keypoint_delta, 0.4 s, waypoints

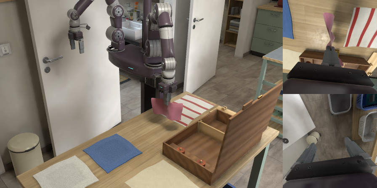R -416 618 1760, 0 100 0, 69 0 -73, 94. L 139 769 1331, 0 100 -1, 75 1 66, 2. Base. Camera 953, 0 47 88, 100 0 0

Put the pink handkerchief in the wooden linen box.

R500500500501500500501500500 L651488454497501500504501505 B500500500
